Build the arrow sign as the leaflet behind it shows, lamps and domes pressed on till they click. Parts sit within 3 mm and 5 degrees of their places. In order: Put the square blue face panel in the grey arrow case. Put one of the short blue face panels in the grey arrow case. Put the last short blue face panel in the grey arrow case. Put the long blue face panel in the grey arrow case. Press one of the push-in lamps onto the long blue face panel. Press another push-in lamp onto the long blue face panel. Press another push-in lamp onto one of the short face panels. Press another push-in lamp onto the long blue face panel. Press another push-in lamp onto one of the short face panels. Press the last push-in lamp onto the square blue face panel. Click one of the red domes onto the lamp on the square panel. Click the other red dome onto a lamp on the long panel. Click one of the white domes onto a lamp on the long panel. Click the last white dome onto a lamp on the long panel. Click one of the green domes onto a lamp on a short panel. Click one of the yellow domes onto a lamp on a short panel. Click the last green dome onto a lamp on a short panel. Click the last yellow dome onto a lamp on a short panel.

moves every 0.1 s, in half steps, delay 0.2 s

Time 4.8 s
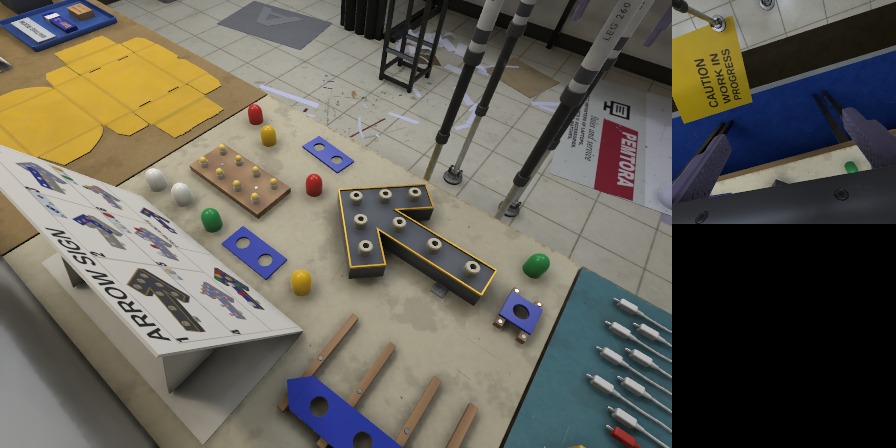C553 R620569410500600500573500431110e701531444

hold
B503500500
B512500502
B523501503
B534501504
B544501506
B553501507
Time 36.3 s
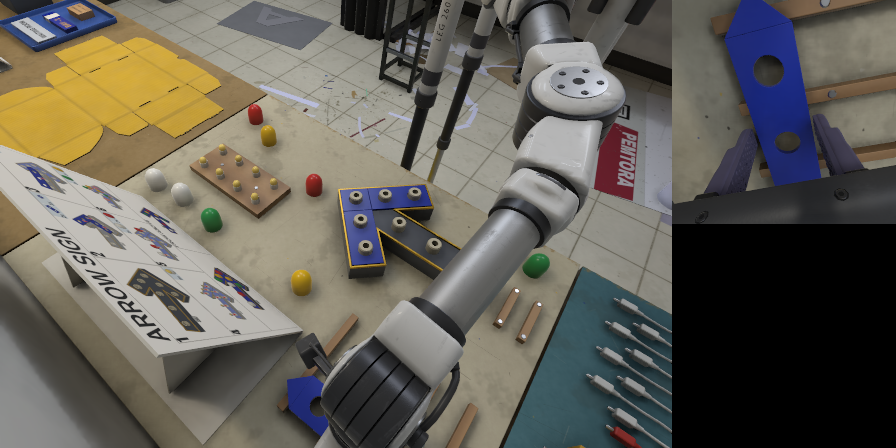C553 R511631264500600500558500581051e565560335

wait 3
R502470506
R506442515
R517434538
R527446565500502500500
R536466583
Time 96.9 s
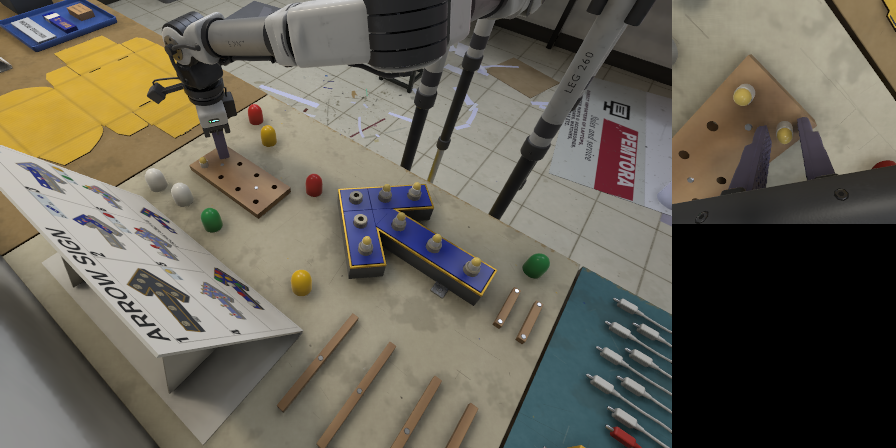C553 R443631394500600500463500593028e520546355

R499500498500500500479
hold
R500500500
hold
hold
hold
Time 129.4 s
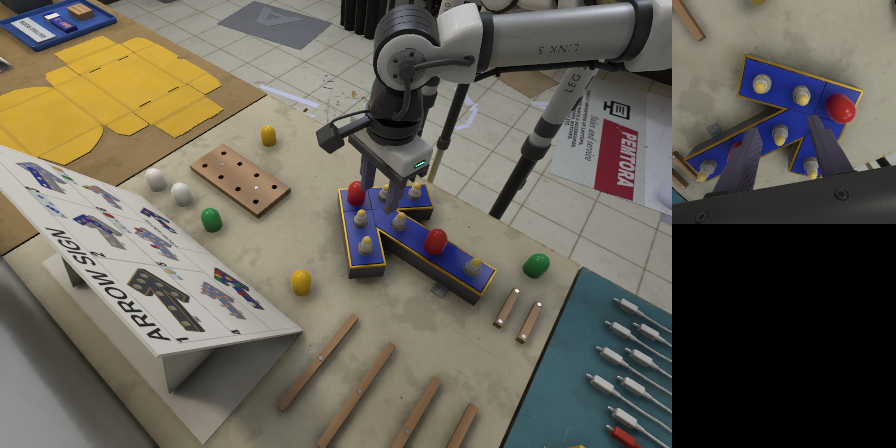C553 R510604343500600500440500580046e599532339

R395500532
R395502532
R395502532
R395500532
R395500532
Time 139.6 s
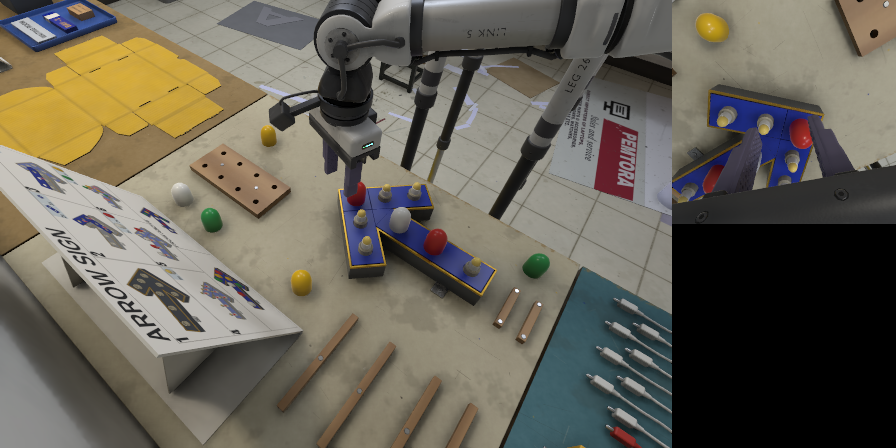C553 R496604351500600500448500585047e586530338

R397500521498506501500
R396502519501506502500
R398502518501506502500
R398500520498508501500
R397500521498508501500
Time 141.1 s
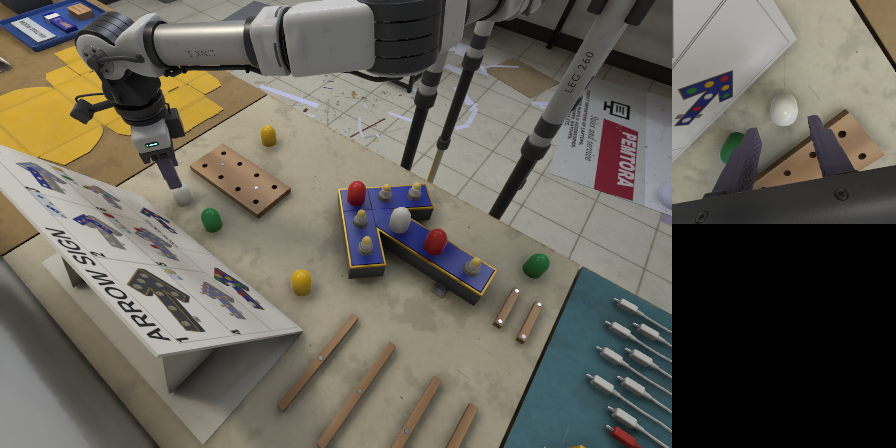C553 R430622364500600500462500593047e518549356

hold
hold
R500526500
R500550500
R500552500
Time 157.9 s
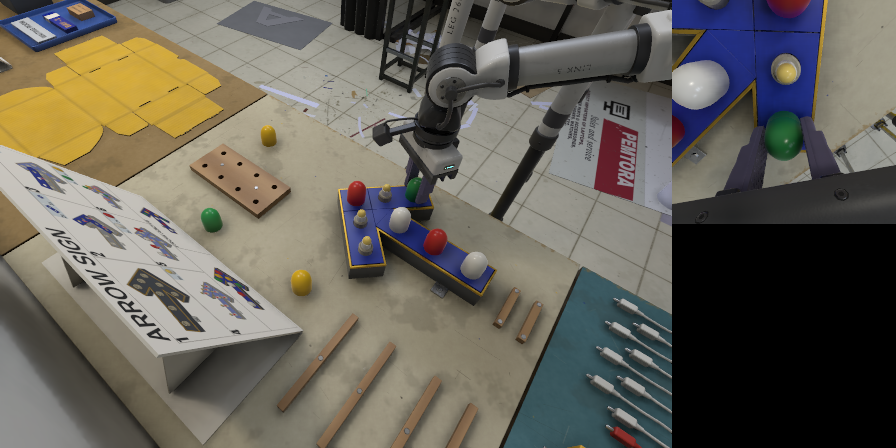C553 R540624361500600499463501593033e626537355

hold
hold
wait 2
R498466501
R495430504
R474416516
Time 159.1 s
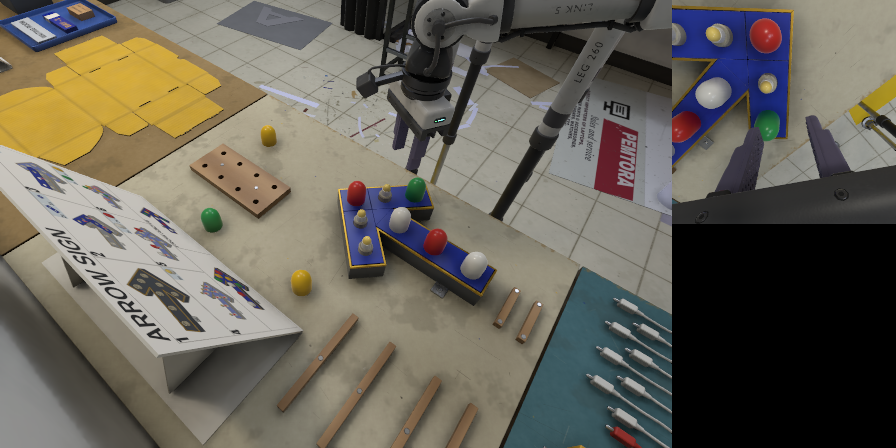C553 R525604371500600499463501593046e611527352

R407500559500500500500
R407500559
R405500558500500500500
R405502558
R405502560
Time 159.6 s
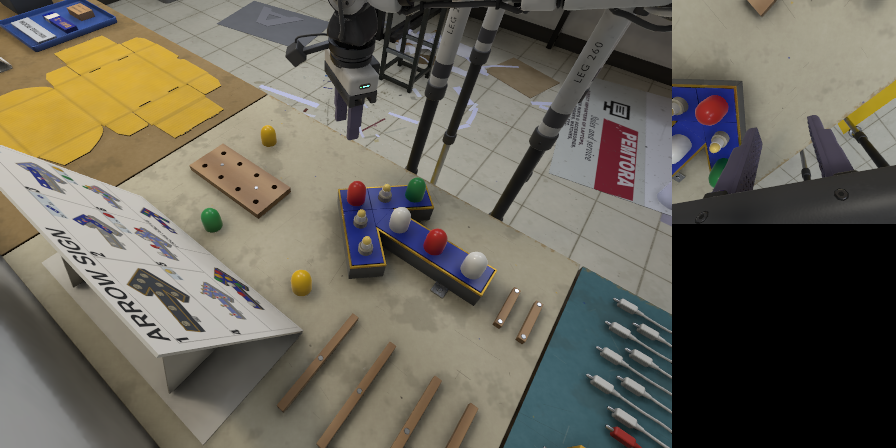C553 R502604386500600500463501593046e578526349

R405502560
R407510559
R412524555
R427550545
R447574534
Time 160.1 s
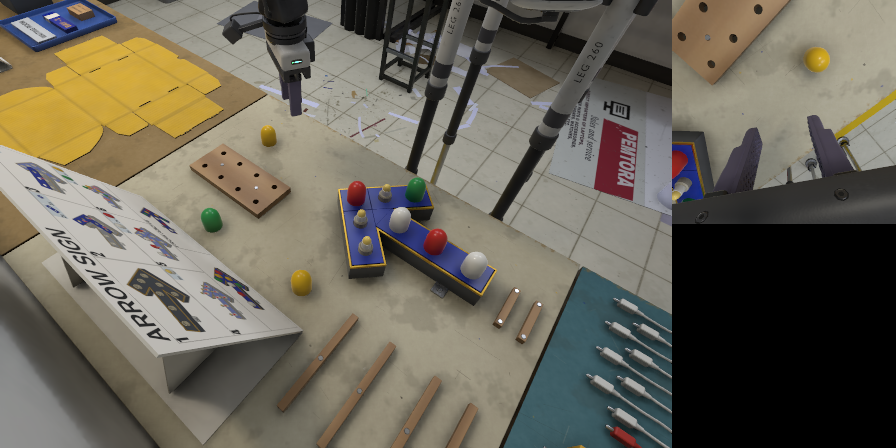C553 R476606403500600500463500593046e547530356

R470574518
R490560506
R497534499
hold
R502502499
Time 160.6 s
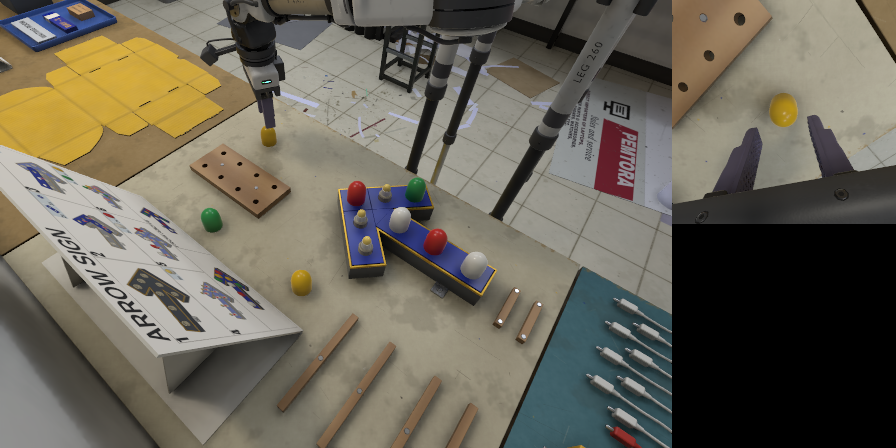C553 R466622409500600500463500593046e537539360

hold
R500502500
R499516498
R497532499
R497538499
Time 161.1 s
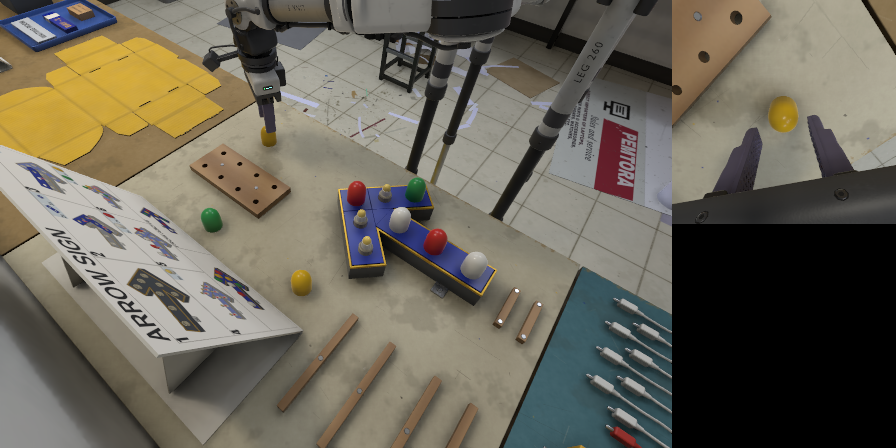C553 R466624409500600500463500593046e537540360

R500538500
R502530499
R500518500
R500508500
hold
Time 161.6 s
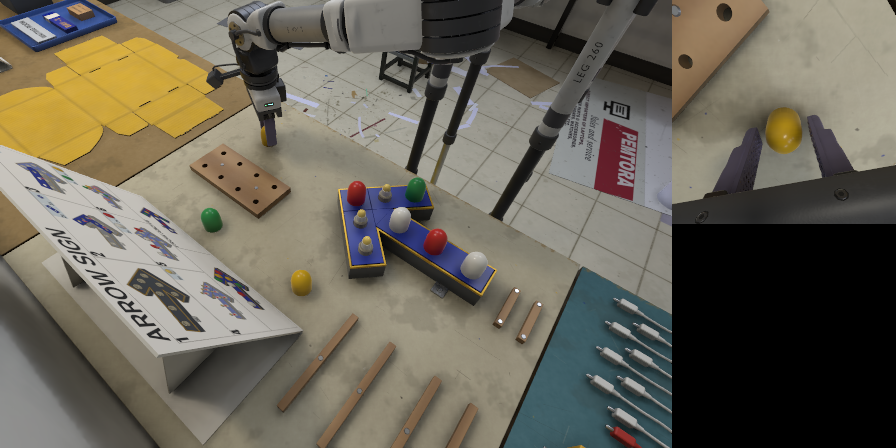C553 R465633409500600500463500593046e535545360

hold
R500500500500500500476
hold
hold
hold
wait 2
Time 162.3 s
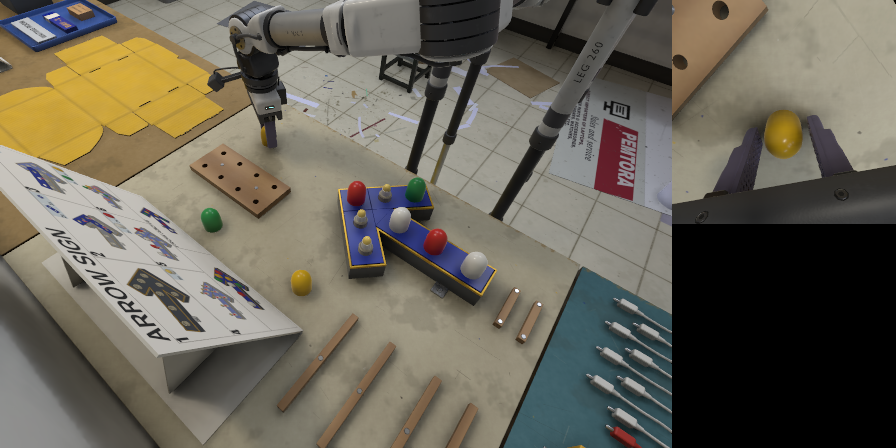C553 R465633409500600500463500593033e535545360

hold
hold
R503470497
R510440492
R529432476
R551440459
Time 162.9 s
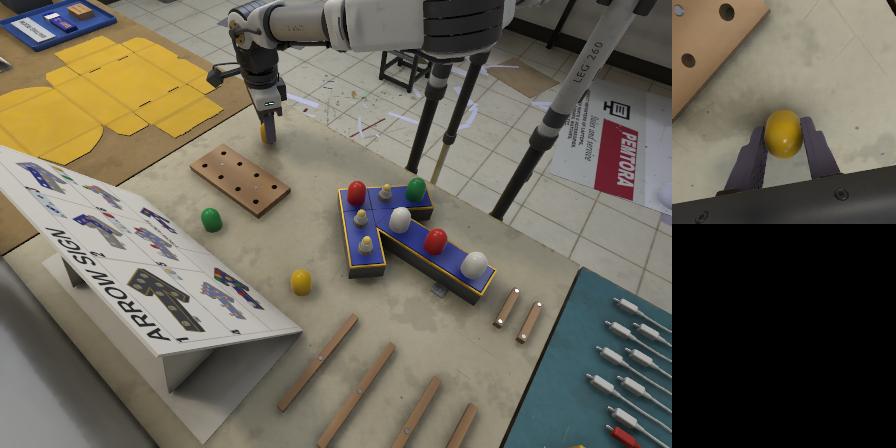C553 R466627408500600500463500593033e537541359

R565456447e581474465
R574474441
R578484440
R578486440
R577488438
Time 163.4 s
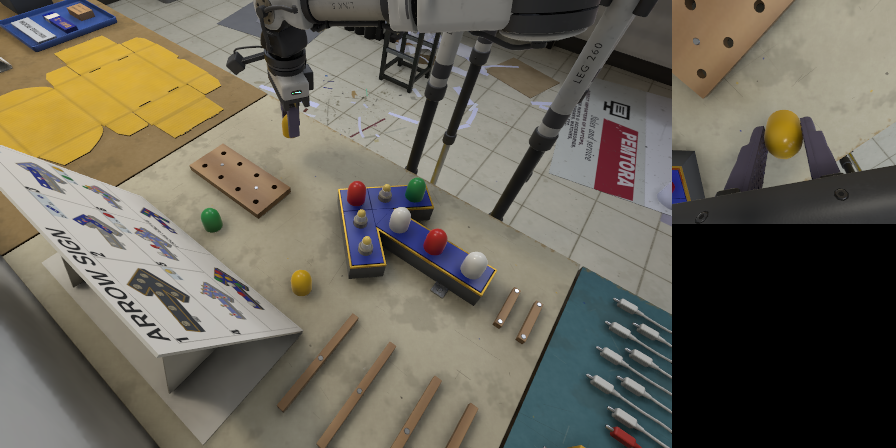C553 R484616394499600500463500593033e559533351

R577490438
R577490438
R577488438
R577488438
R578490440
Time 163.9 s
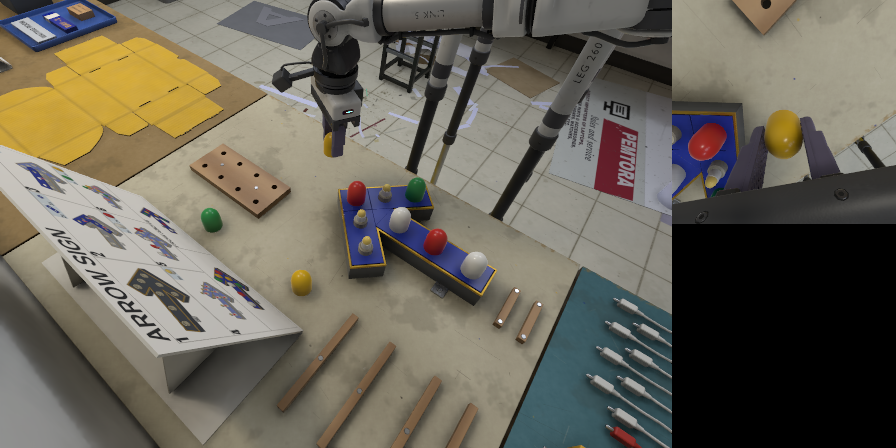C553 R507612375500600500463500593033e587529347

R576492441502500499500
R570496443
R554506458
R535514474
R516512487
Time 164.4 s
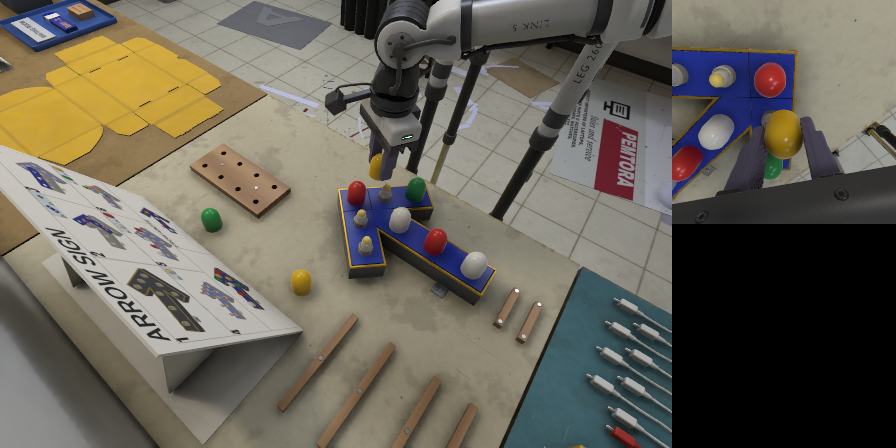C553 R525612362500600500463500593033e611528351

hold
hold
hold
R498512501
R499524503
R499530503
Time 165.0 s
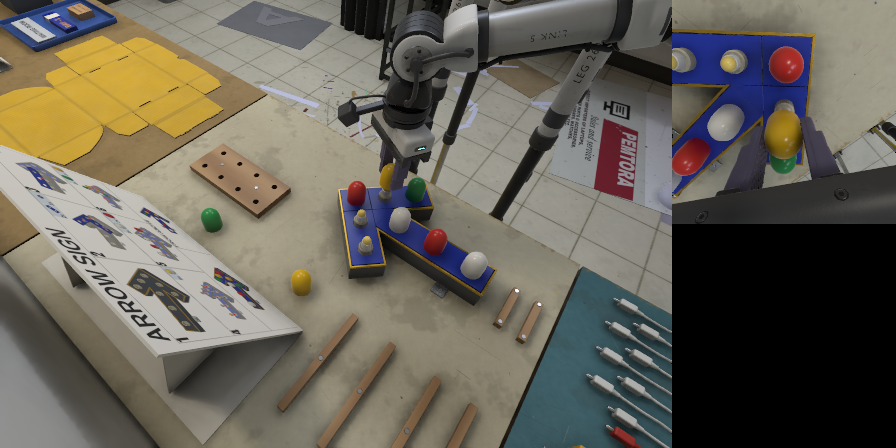C553 R527614360500600500463500593033e612529351

R498528501
R500526500
R500522500
R500520500
R500520500
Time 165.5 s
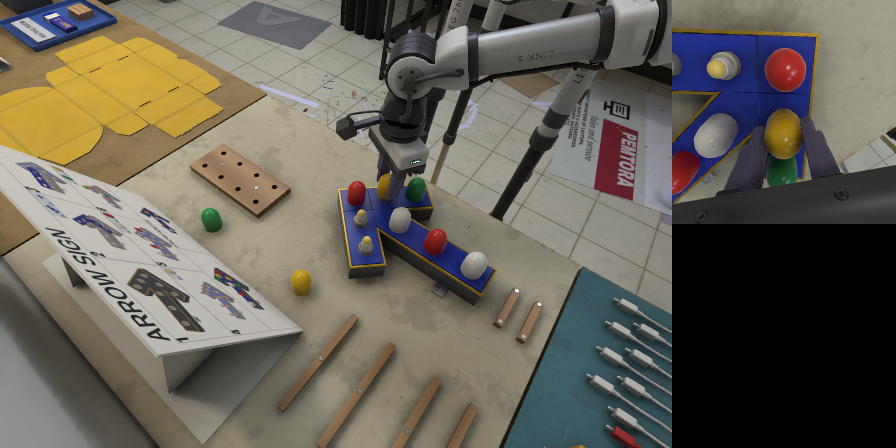C553 R526621360500600500463500593033e611533350

R500518500
R500522500
hold
hold
R501508502
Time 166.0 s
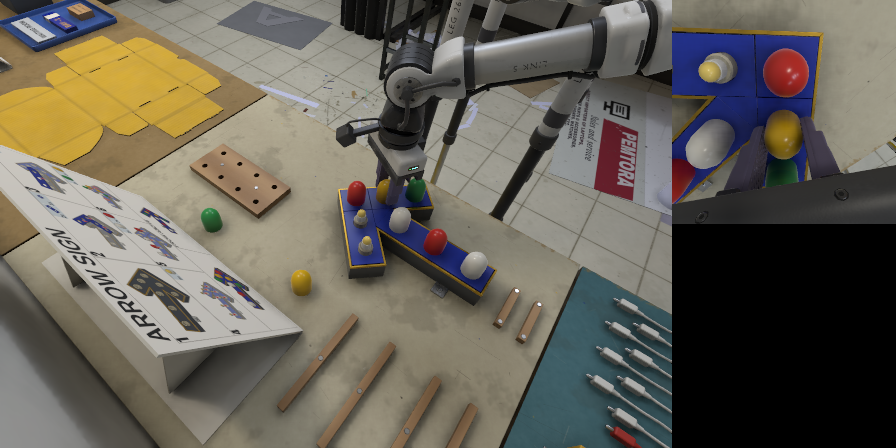C553 R526623360500600500462500593033e610534349

R501498502
R501496502
R501496502500500500500
hold
hold
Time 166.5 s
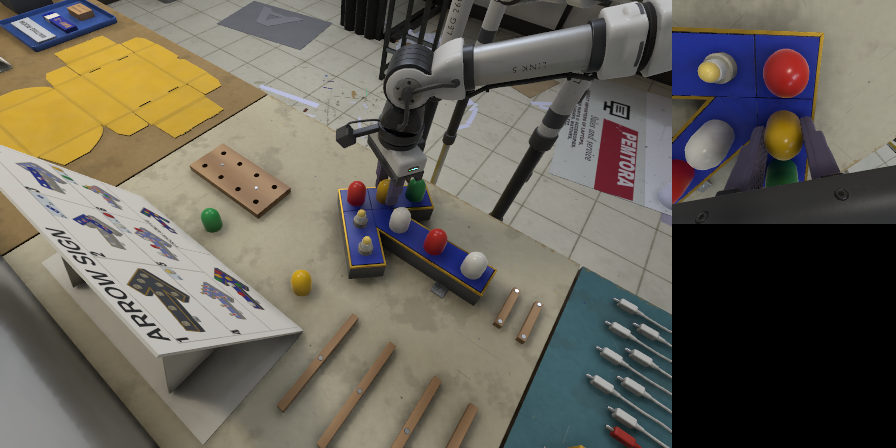C553 R526623360500600500462500593033e610534350

R501498502500500500510
R501500502
hold
hold
hold
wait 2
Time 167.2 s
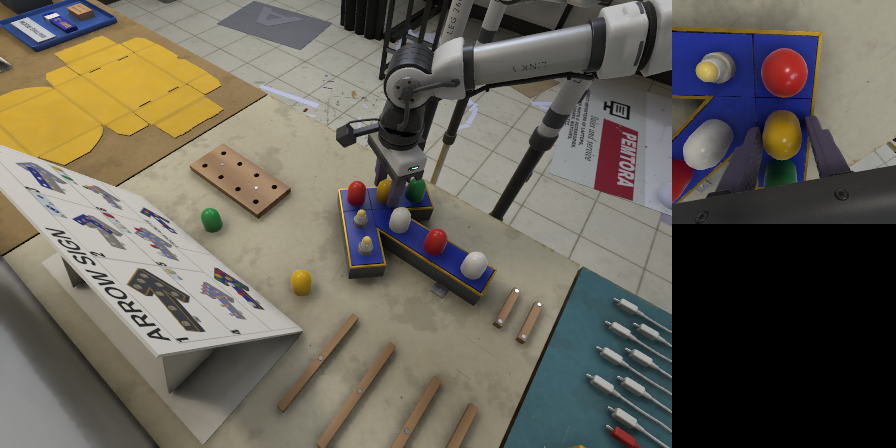C553 R526623360500600500462500593043e610534350

hold
R497468499
R488438496
R454442492
R418464489500500500503
R400484485
R395494485
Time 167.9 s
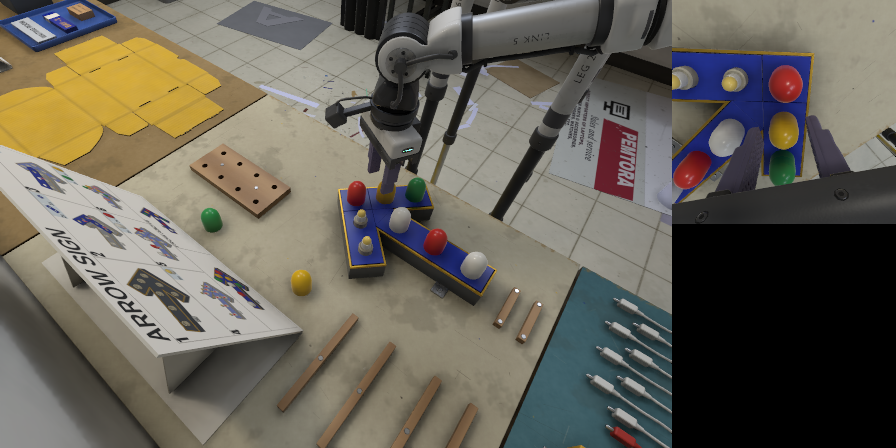C553 R517612359500600499462500593043e603529349

R395498485
R395500485500500500500
R395502485
R395502485
R394502485
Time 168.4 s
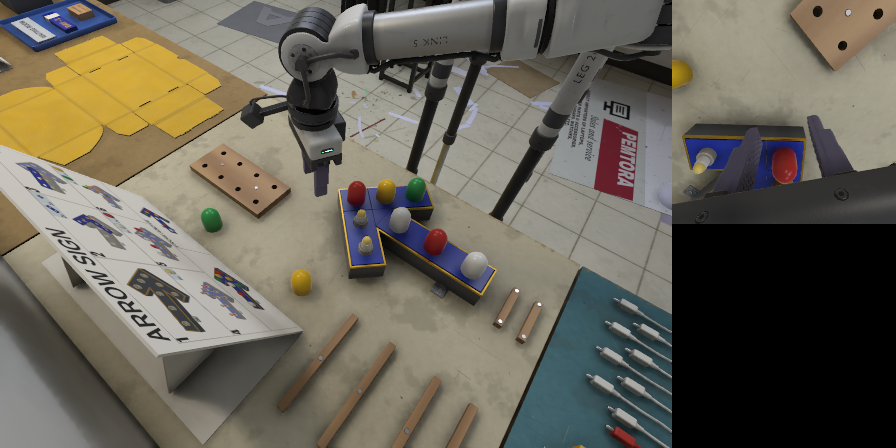C553 R488611355500600501462500593046e576534347

R395502485498500501500
R395502485
R395508485
R402522484
R415540486
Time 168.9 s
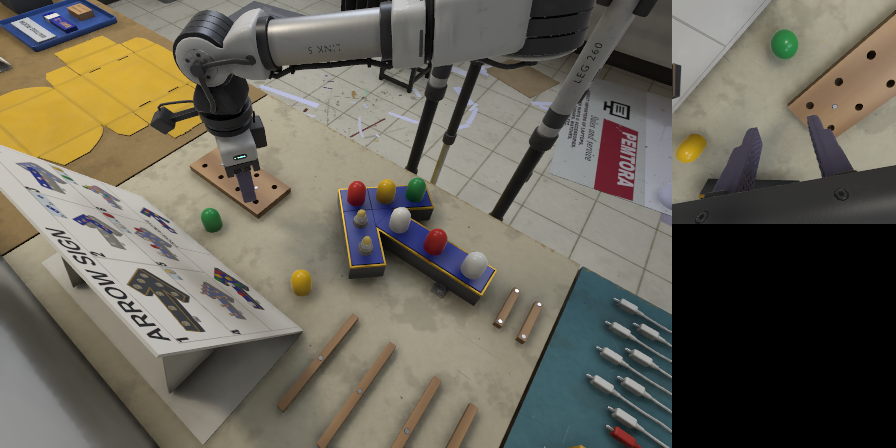C553 R459612351500600501462499593046e548540353

R445548491
R474548495
R494530496
hold
R500500500
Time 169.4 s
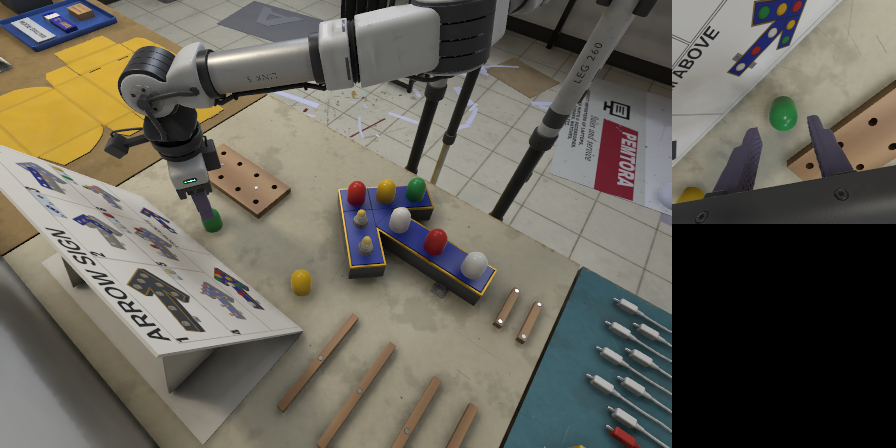C553 R447622349500600501462500593046e535549360

hold
R500502500
R500516500
R503532501
R501540502
R500538500
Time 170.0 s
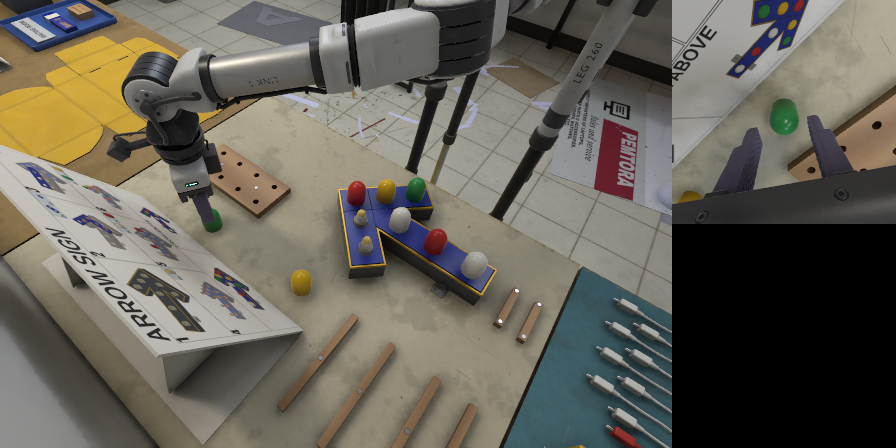C553 R447626349500600500462500593046e535551360

R500530500
R500520500
hold
hold
R500500500500500500476
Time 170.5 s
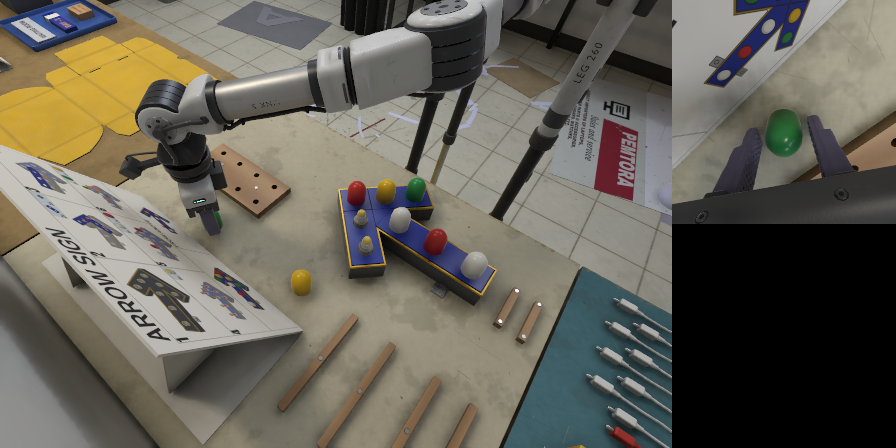C553 R447633349500600500462500593046e534555360

hold
hold
hold
hold
hold
hold
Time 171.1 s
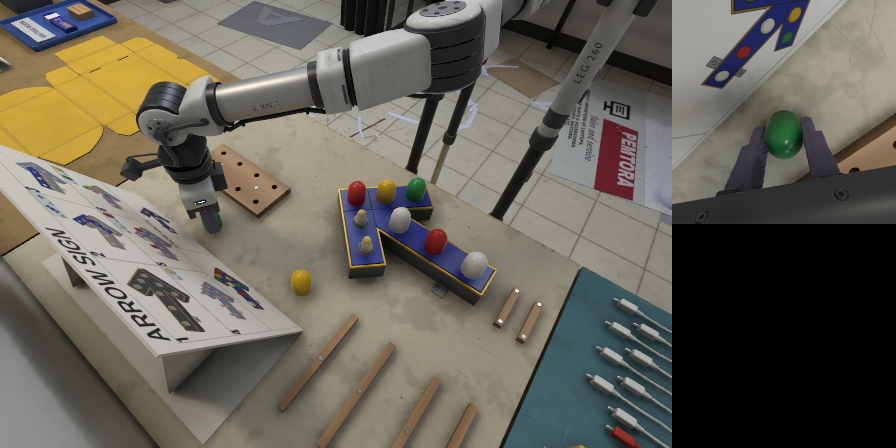C553 R447633349500600500462500593032e534555360

hold
R504468499
R514436497
R542428488
R570438481
R588456477
R598474475
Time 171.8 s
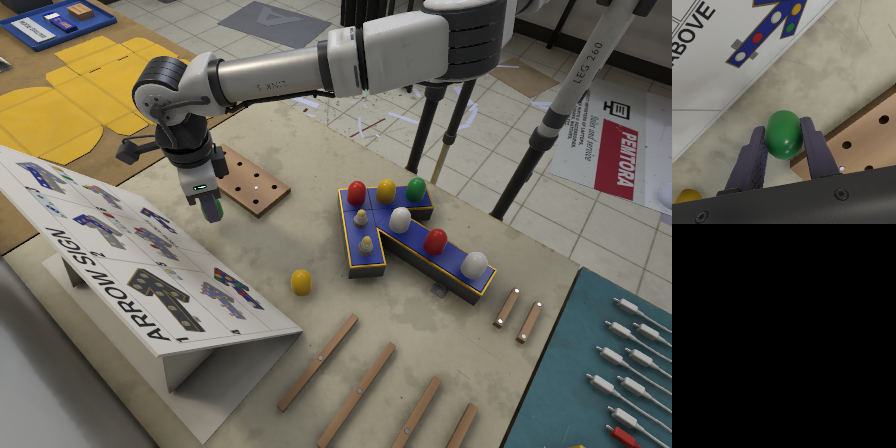C553 R453621348500600500462500593032e544546355

R601484474
R603486473
R603486473
R603486473
R601486474
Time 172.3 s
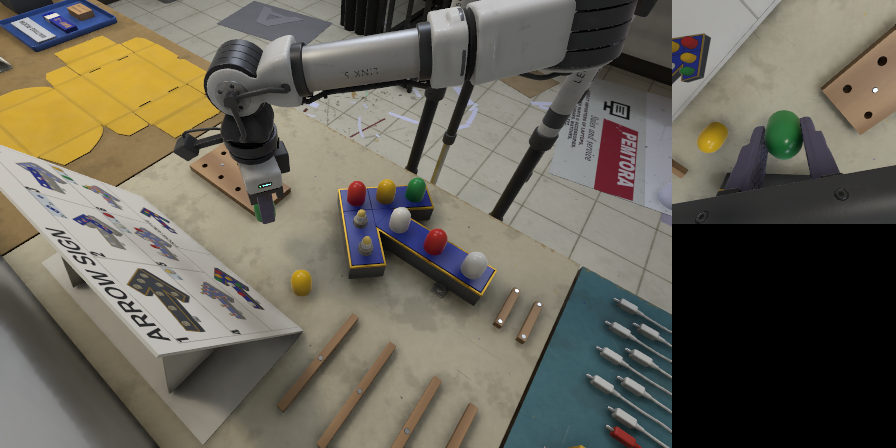C553 R482614340499600499462500593032e571538347

R601488474
R599490474
R593494475502500499500
R572504481e567504506
R549514488
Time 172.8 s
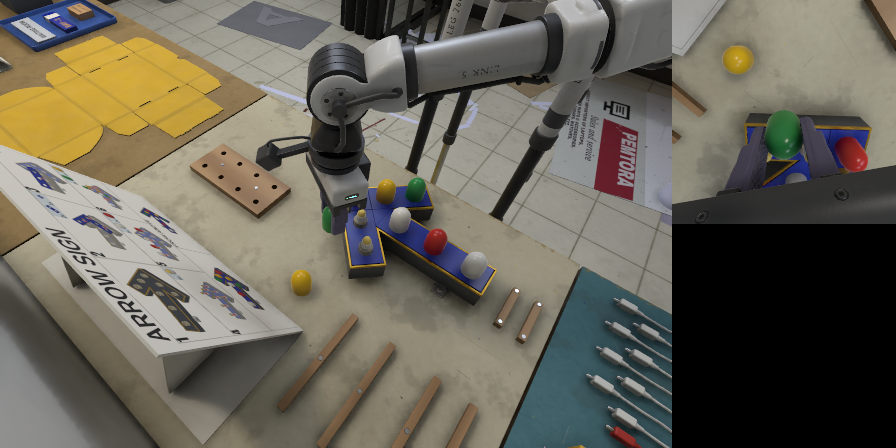C553 R507611333500600499462500593032e597533347

R523512493
hold
R500500500
hold
R500504500
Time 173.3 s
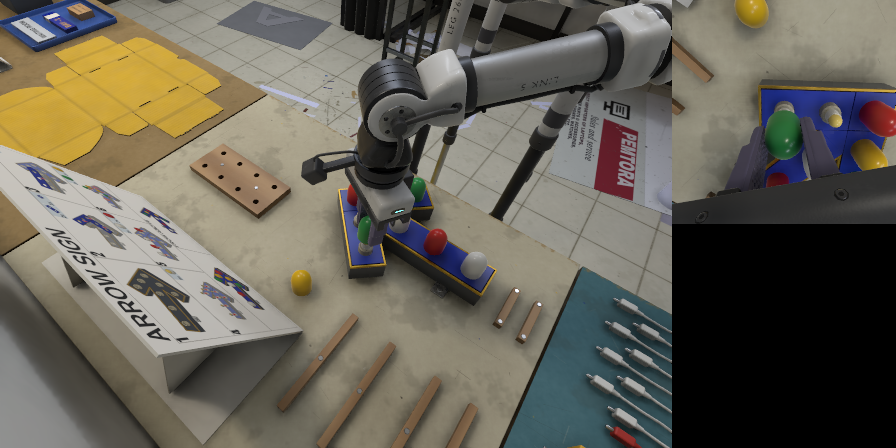C553 R516613331500600500462500593032e602534347

R501514502
R501524502
R500528500
R500528500
R500526500
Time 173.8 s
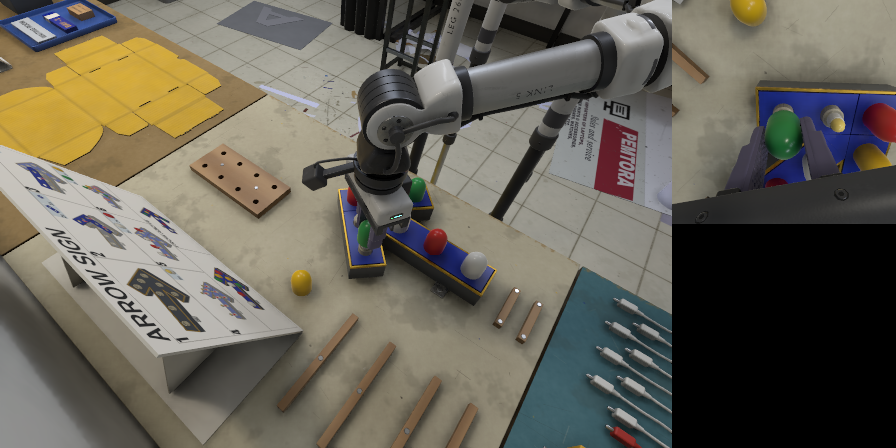C553 R516617331500600500462500593032e602537347

R500522500
R498520501
R501520502
R500518500
R500522500
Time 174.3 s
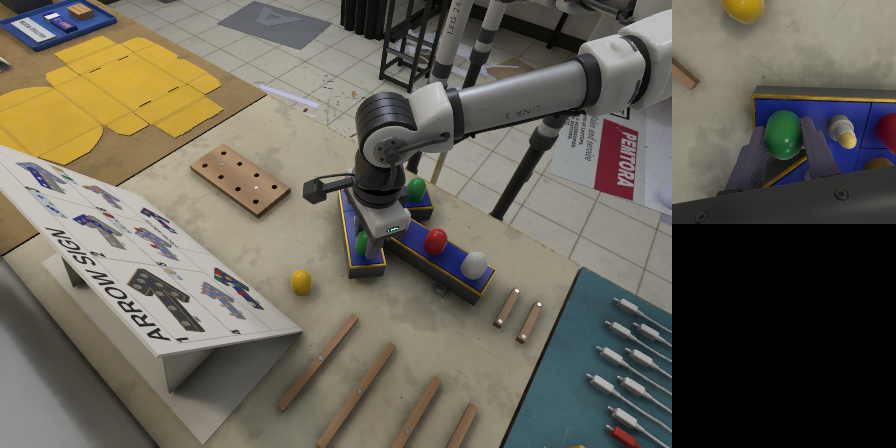C553 R516623331500600500462500593032e601539346

hold
hold
R501510502
R501500502
R501498502
hold
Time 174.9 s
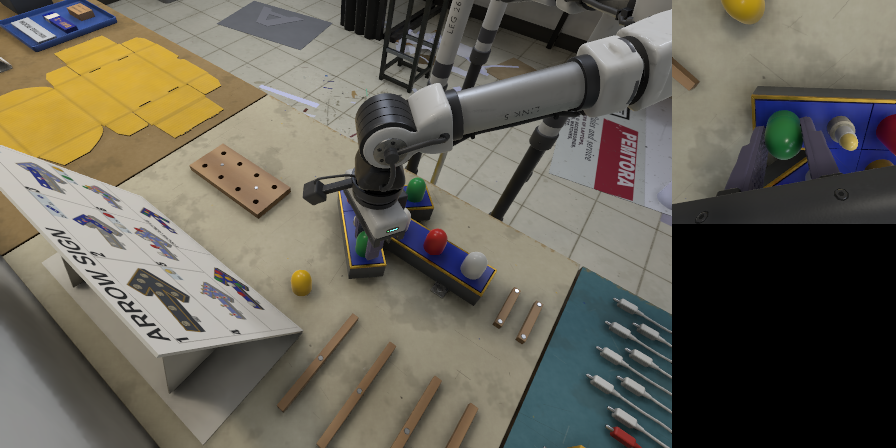C553 R516623331500600500462500593032e601539346

hold
R501496502
R501494502
hold
hold
R501496502500500500511
R501498502
R501500502
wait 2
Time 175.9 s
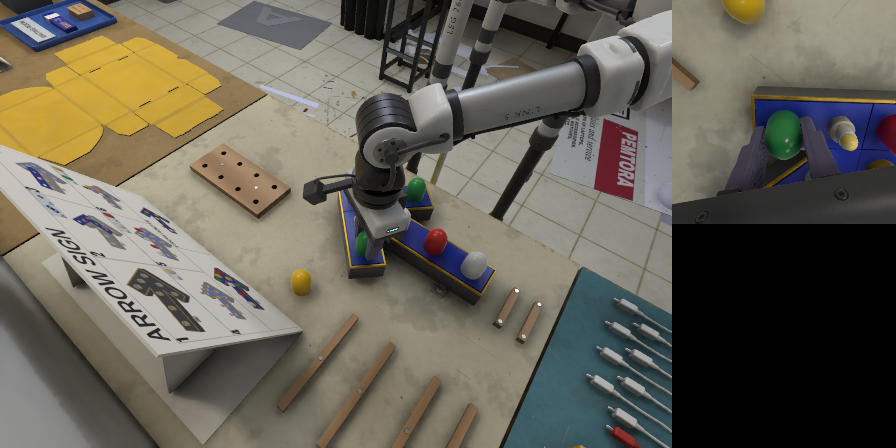C553 R516623331500600499462500593032e601539346

hold
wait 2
R497474499
R492450495
R465456481
R434478468500500500503
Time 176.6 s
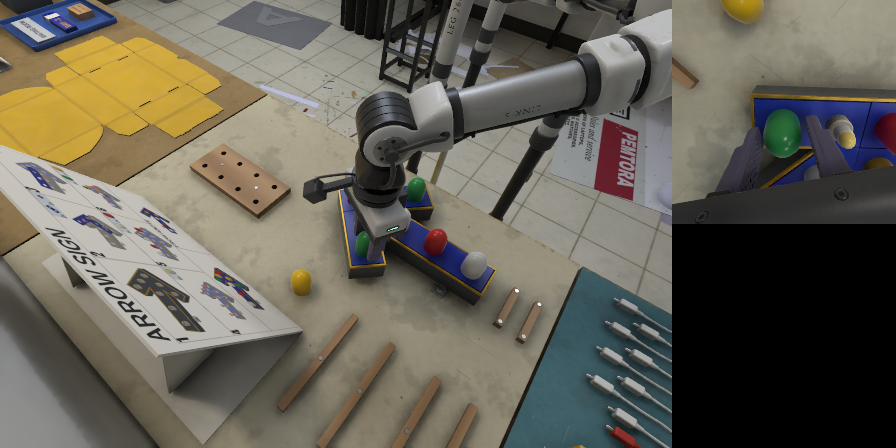C553 R515617331500600500462500593043e601537347

R418494461
R418504461
R426516464
R436528467
R457536478
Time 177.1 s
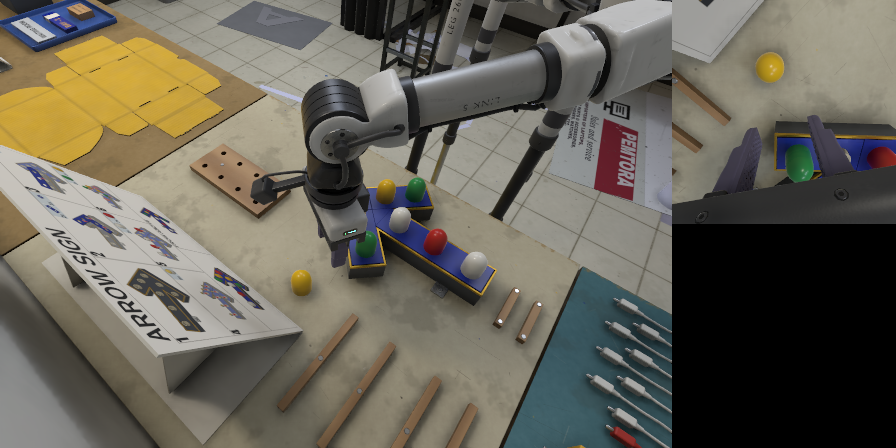C553 R498615322500600500462500593046e581541345

R481536490
R494522496
R499508498
hold
hold
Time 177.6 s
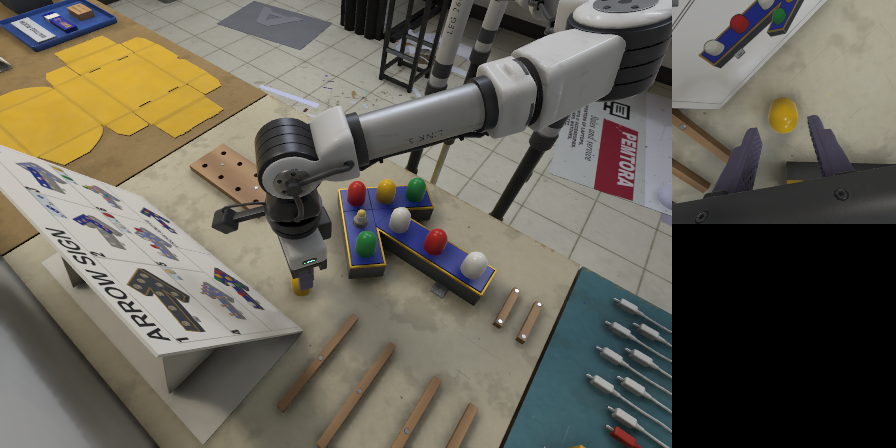C553 R490622318500600500462500593046e574546345

R502516499
R502532499
R500540500
R498538501
R501530502
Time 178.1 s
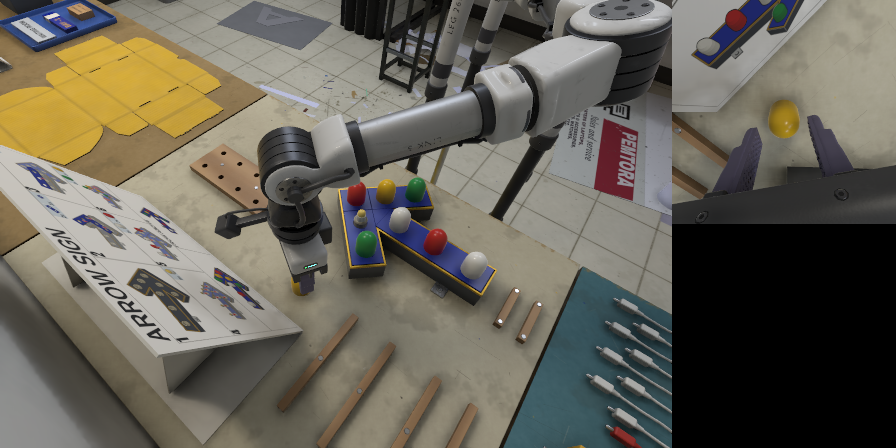C553 R490627318500600500462500593046e573549345

R500518500
R500508500
hold
hold
R500500500500500500476
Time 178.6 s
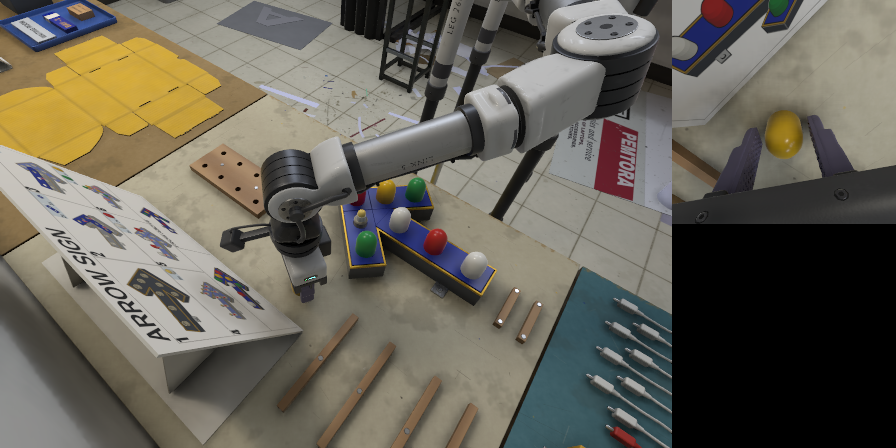C553 R490633318500600500462500593046e573551345

hold
hold
hold
hold
hold
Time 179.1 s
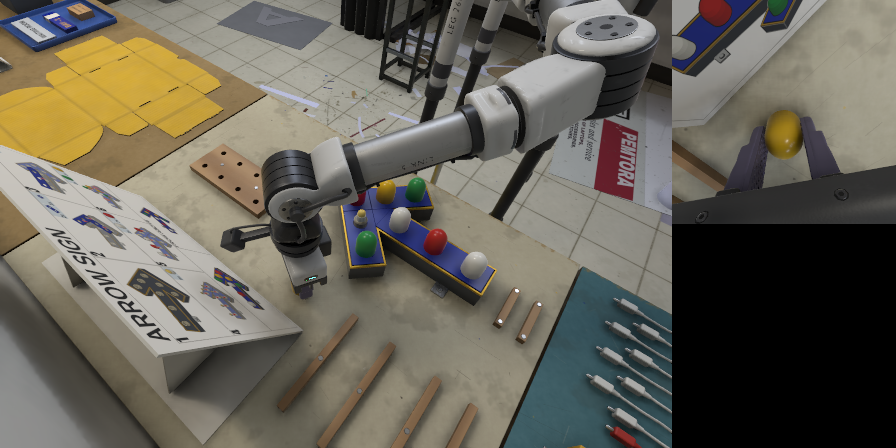C553 R490633318500600500462500593032e573551345

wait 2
R500468500500498500500
R503436501500492500500
R510414509500482500500
R519410521500474500500
R533420536502472499500
R548438552502470499500
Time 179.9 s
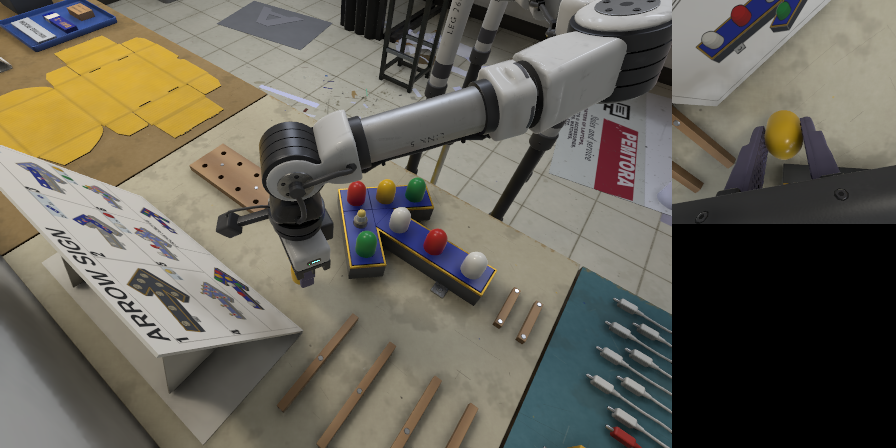C553 R492616321499600499451500587032e577541345

R561462564502470499500
R566484571502470499500
R567504573502470499500
R563516568502472499500
R545526549502478499500
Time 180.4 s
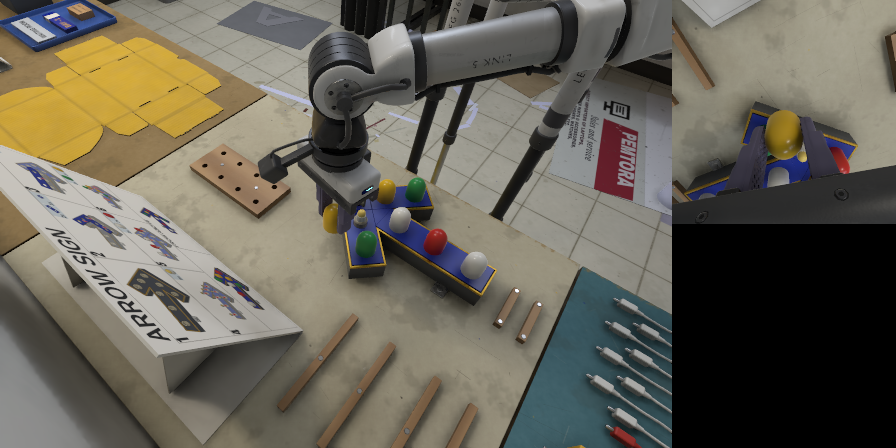C553 R506607336500600500431500572032e595529348

R526532529502486499500
R511524513
R501508504500498500500
R500500500
hold
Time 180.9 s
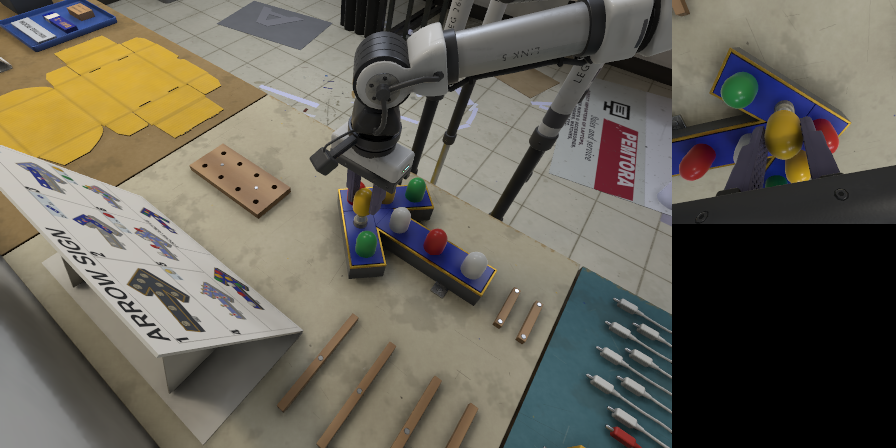C553 R514613345500600500421500562032e601529349

R500502500
R500512500
R498524501
R498530501
R500530500
R500524500
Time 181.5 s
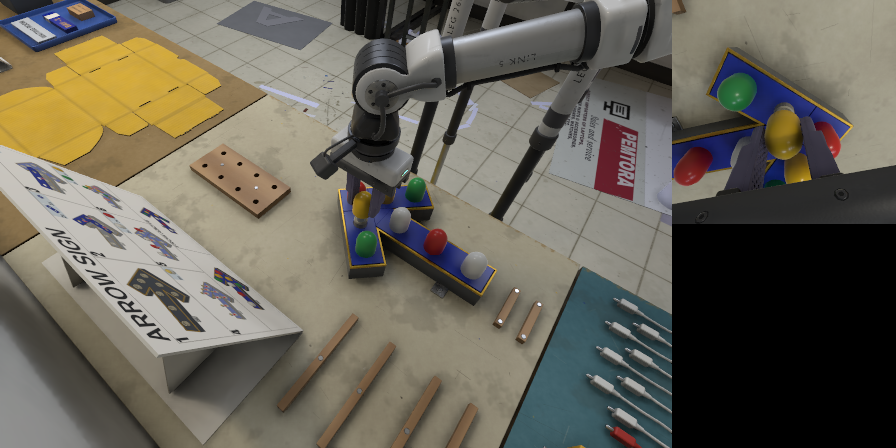C553 R514616345500600500421500561032e600531348

R500522500
R500520500
R500520500
R500518500
R500522500
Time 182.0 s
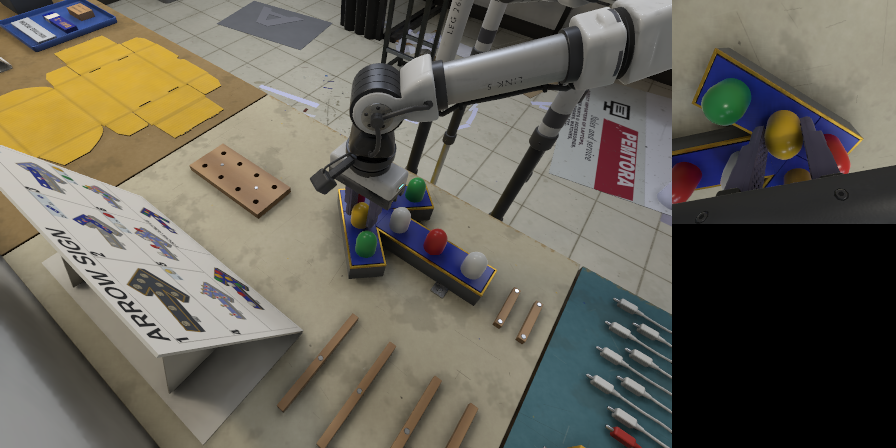C553 R514623345500600500421500561032e599534347

R500522500500500500500
hold
R501508502
R501496502
R501494502
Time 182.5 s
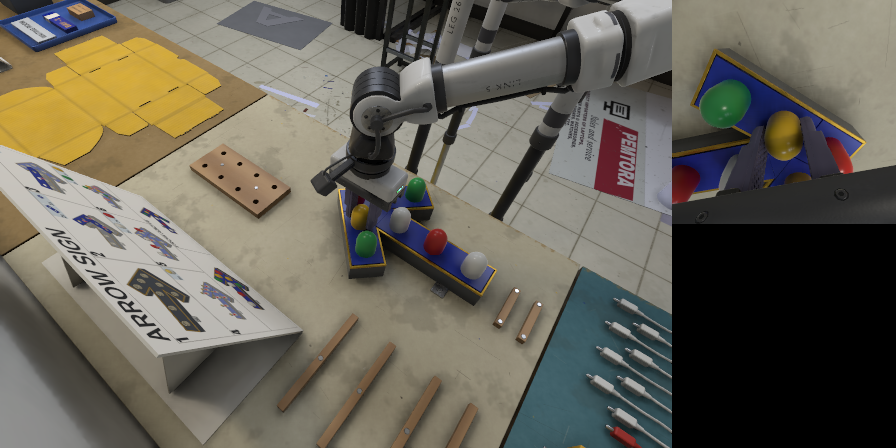C553 R514623345500600499421500561032e599534347

hold
hold
R501496502502500499511
R501498502
R501500502
R500500500
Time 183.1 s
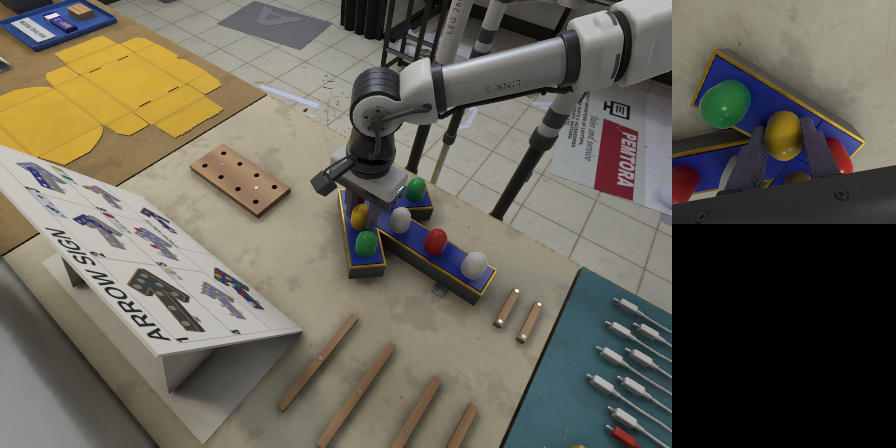C553 R514623345500600500421500561040e599534347

hold
hold
hold
hold
R500466500
R502430499
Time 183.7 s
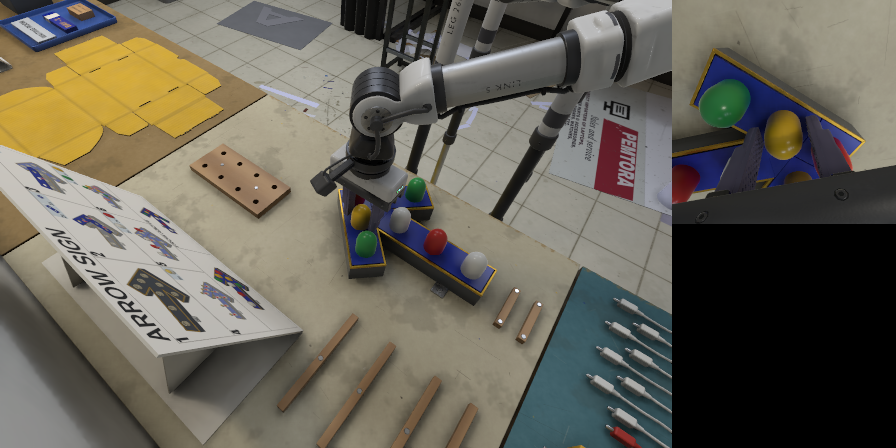C553 R514622345500600500421500561043e599534347

R511408496
R525402492500500500540e541468518
R549414488500500500540e564484520
R573432483500500500540e583508521
R590452478500500500540e590514527
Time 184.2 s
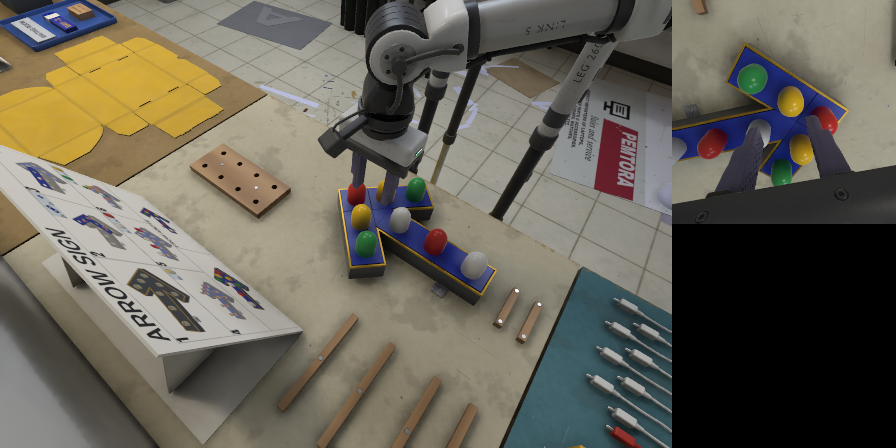C553 R522598343499600500421500561043e609525352

R595472478500500500540e587506535
R579486482502500499540
R555492487502500499533
R528496494
R508500499
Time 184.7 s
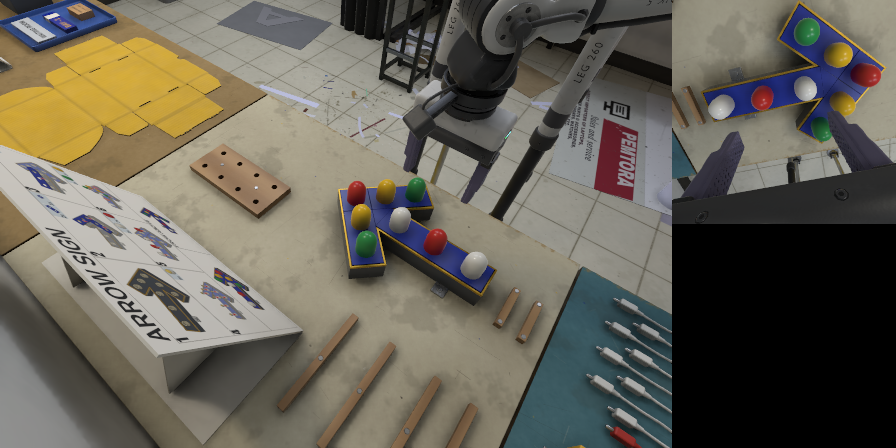C553 R542592339499600500421499561097e629527360

hold
hold
hold
hold
hold
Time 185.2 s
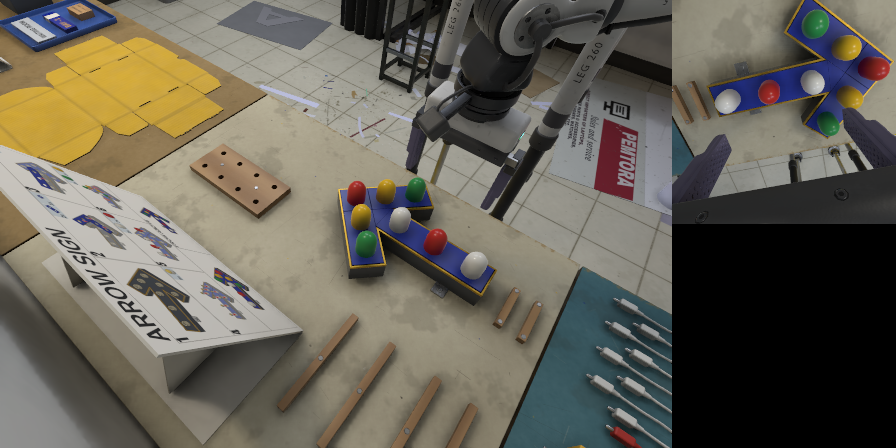C553 R543592339499600500421499561110e630527360

hold
hold
hold
hold
